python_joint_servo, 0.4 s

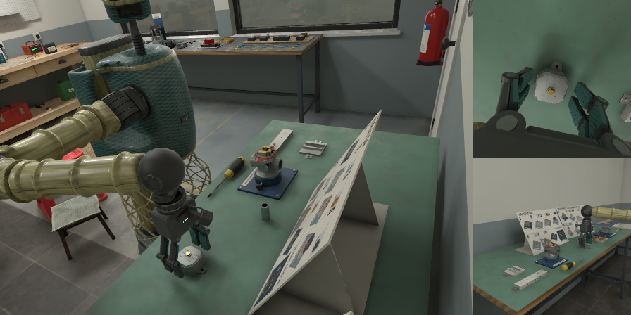R joints 127 79 59 97 -82 -95 25, 652 -622 35, -1 0 -100, -15 -99 0, 76. Torso joints 466. Camera 1047 -978 574, -46 73 -51, 88 46 -13
arm.servo_j([2.218, 1.380, 1.024, 1.701, -1.439, -1.650, 0.444])
arm.gripper.move(0.076)
torso.move(0.466)

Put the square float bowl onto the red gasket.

arm.servo_j([2.213, 1.383, 1.016, 1.707, -1.444, -1.635, 0.445])
